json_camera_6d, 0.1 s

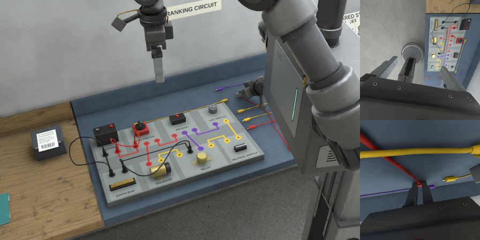R 281 -120 1906, -44 14 89, -79 42 -45, 12. L -57 -141 1048, 6 78 63, -12 -62 78, 110. Base. Camera 1135, -5 -78 -63
{"right": {"position": [0.281, -0.120, 1.906], "rotation": [0.434, 0.898, 0.078, -0.787, 0.420, -0.453], "gripper": 0.012}, "left": {"position": [-0.057, -0.141, 1.048], "rotation": [-0.991, 0.119, -0.059, -0.120, -0.617, 0.778], "gripper": 0.110}, "base": [0.000, 0.000, 0.000]}

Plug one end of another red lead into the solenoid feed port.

{"right": {"position": [0.274, -0.130, 1.895], "rotation": [0.435, 0.897, 0.078, -0.787, 0.420, -0.451], "gripper": 0.000}, "left": {"position": [-0.057, -0.141, 1.048], "rotation": [-0.991, 0.119, -0.059, -0.120, -0.617, 0.778], "gripper": 0.110}, "base": [0.000, 0.000, 0.000]}
